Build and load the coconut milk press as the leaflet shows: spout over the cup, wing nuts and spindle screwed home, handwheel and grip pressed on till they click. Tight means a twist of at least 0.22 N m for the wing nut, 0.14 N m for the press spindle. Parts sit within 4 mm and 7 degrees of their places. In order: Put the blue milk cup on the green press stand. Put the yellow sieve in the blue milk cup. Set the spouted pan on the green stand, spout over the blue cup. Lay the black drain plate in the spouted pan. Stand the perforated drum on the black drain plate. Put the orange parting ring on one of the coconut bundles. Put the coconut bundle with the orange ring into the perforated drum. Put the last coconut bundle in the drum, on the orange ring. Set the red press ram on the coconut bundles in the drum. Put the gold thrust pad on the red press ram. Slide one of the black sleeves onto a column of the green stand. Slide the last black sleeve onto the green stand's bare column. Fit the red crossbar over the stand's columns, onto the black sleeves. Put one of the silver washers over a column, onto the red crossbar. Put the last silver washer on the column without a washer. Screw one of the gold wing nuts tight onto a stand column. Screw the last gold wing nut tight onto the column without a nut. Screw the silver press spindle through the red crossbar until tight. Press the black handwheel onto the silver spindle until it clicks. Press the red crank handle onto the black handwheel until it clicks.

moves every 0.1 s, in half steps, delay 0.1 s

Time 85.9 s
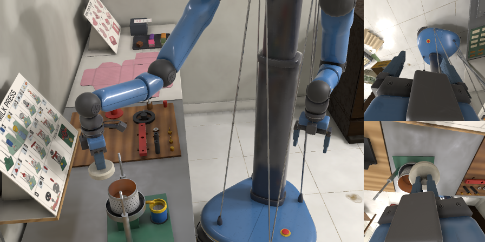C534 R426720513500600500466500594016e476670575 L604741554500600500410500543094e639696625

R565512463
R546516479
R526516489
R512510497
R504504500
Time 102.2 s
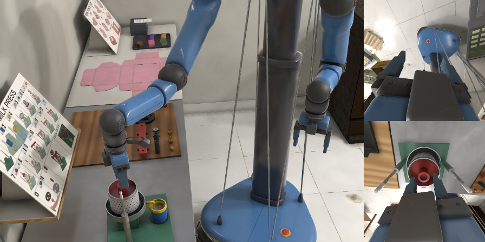C534 R443727505500600500467500594044e485675573 L604741554500600500410500543094e639696625

R553512582502514499495
R545540594502516499500
R529550598501516497489
R515554600501516497500
R505554602500516500487
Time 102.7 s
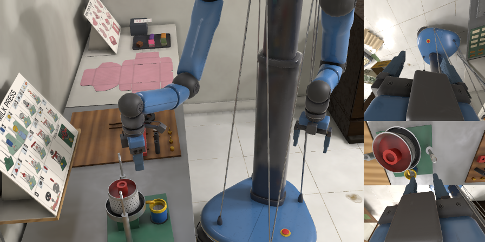C534 R454729526500600500478500598041e496693591 L604741554500600500410500543094e639696625

R496552601500514500500
R490548601502514499500
R486544603502516499500
R487542605500516500500
R487538605501516502500
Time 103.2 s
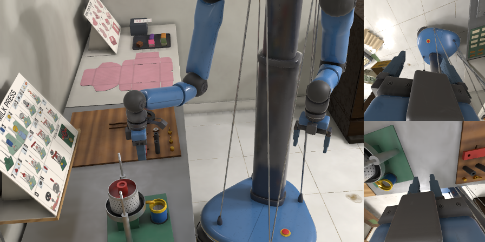C534 R452743554500600500493500600028e504703612 L604741554500600500410500543094e639696625

R487534607503516501500
R490528608502516499500
R494522606500514500500
R499516598501512502500
R502512584503512501500
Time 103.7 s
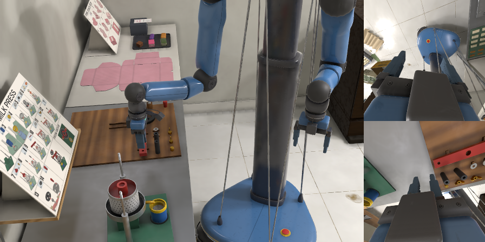C534 R450752584500600499508501600028e515707627 L604741554500600500410500543094e639696625

R503512559502510499500
R502512536
R500506515
hold
R500500500501502502500
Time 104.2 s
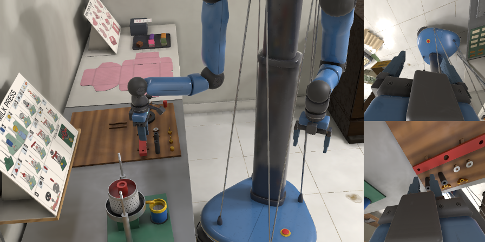C534 R450755598500600500514500599028e521708632 L604741554500600500410500543094e639696625

hold
R502500499500500500500
hold
B503504494
B508512484
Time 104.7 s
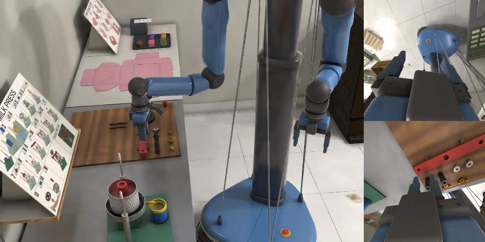C534 R450755598500600500515500599028e522708632 L604741554500600500410500543094e639696625

B515521473
R502498495 B521528463
B527534453
B531540444
B535545437
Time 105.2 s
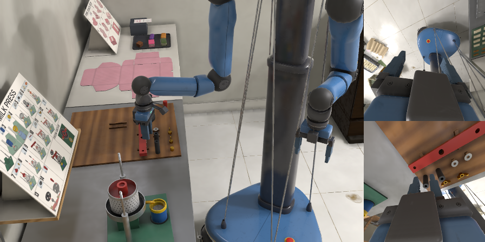C534 R454755600500600500526500596028e529708625 L602741538500600500416500554094e645696604

B538549432
B541551428
B542552426
B542552427
B541551428
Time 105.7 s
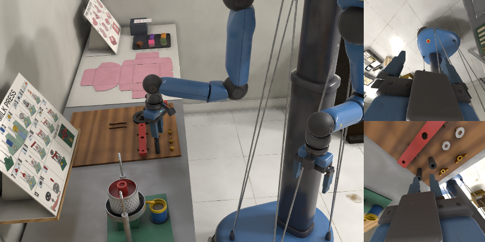C534 R465755602500600500550500586028e543708606 L592741503500600500432500574094e650696557

B539548432
B535544437
B531540444
B526534452
B520527462
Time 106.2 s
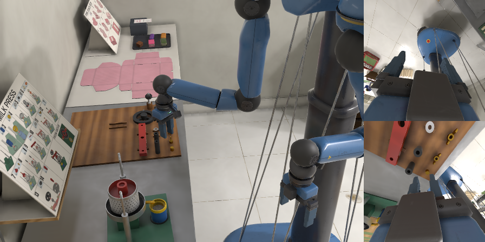C534 R474755600500600500570500571028e552708586 L573742474500600500453500588094e642696511

B514520473
B508512484
hold
hold
hold
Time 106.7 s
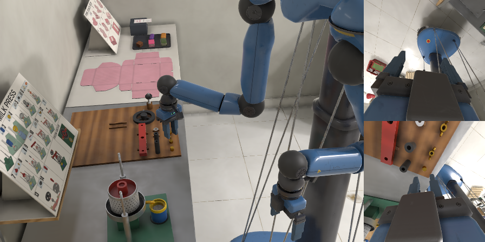C534 R477755599500600500576500564028e553708578 L564742464500600500461500592094e637696496

hold
hold
hold
hold
hold
